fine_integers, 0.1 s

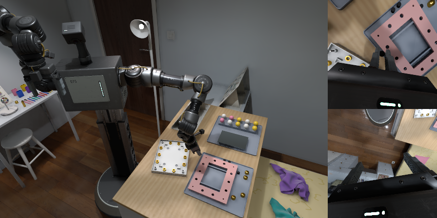R 383 -51 671, 0 0 -100, 0 100 0, 110. L 242 616 110, -7 42 -90, 98 18 0, 15. Base. Camera 1132 460 1100, -81 -4 -59, 0 100 -6
38336,-5056,67139,2,-31408,13,11000,24166,61558,11008,-17815,-21307,-3998,1518,0,0,0

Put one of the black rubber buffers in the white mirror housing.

38342,-5064,67151,1,-31412,2,11000,20231,57751,10595,-16097,-22296,-3594,1059,1,0,-1
